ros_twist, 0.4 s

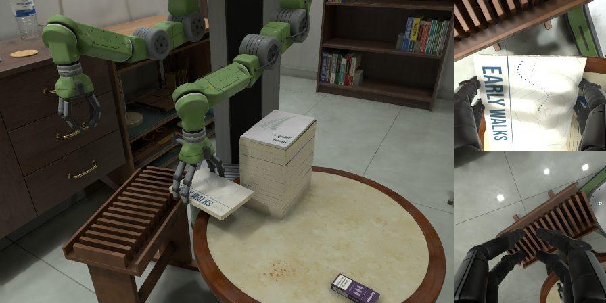R 478 -409 711, 0 0 -100, -75 67 0, 15, tips 18 -16 146, 18 16 146, -18 15 147, -18 -15 147. L 531 -67 560, -3 1 -100, -84 53 3, 126, tips 18 73 146, 18 -73 146, -18 -73 146, -18 73 146. Base. Camera 1378 157 1150, -86 -15 -49, -15 99 -4

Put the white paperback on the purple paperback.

right_twist: {linear: {x: 0.000, y: -0.002, z: 0.000}, angular: {x: 0.00, y: 0.00, z: 0.00}}
right_gripper: {position: 0.016}
right_thumb: {thumb_x: 0.000, thumb_y: 0.000, thumb_z: 0.000}
right_index: {index_x: 0.000, index_y: 0.000, index_z: 0.000}
right_middle: {middle_x: 0.000, middle_y: 0.000, middle_z: 0.000}
right_ring: {ring_x: 0.000, ring_y: 0.000, ring_z: 0.000}
left_twist: {linear: {x: 0.012, y: -0.025, z: 0.031}, angular: {x: 0.00, y: 0.00, z: 0.00}}
left_gripper: {position: 0.116}
left_thumb: {thumb_x: 0.003, thumb_y: -0.002, thumb_z: 0.001}
left_index: {index_x: -0.003, index_y: -0.002, index_z: 0.001}
left_middle: {middle_x: -0.003, middle_y: 0.001, middle_z: 0.001}
left_ring: {ring_x: -0.003, ring_y: -0.002, ring_z: -0.001}
cmd_vel: {linear: {x: 0.000, y: 0.000}, angular: {z: 0.000}}
